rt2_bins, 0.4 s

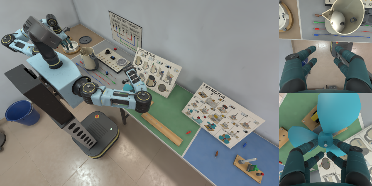R 424 -263 129, 20 -17 -97, 63 78 -1, 33, tips 19 -25 131, 19 25 131, -19 10 128, -19 -11 128. L 293 400 271, 7 -5 -100, 2 -100 5, 46, tips 19 31 131, 19 -31 131, -19 -31 131, -19 31 131. Base. Camera -84 -674 1020, 44 34 -83, 63 -78 2

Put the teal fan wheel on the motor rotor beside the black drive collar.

0 128 128 128 128 128 128 134 128 117 128 128 142 130 128 143 131 128 113 131 128 128 128 128 128 128 149 128 128 128 128 128 128 128 128 128 128 128 128 128 128 128
